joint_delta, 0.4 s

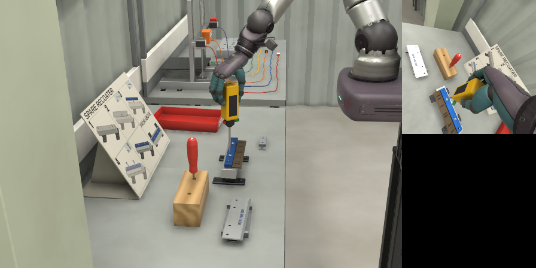R joints 54 38 66 124 113 -14 -156, 471 78 260, -1 -1 -100, 82 57 -1, 36, tips 15 21 124, 20 72 125, 4 72 125, -13 68 122, -28 67 109. Torso joints 864. Base. Camera 330 1484 752, 15 -91 -39, -99 -15 -3

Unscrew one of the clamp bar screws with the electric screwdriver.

R444488428502454539552485t500530491i500483495m500491497r501495499l500500500 B500500500
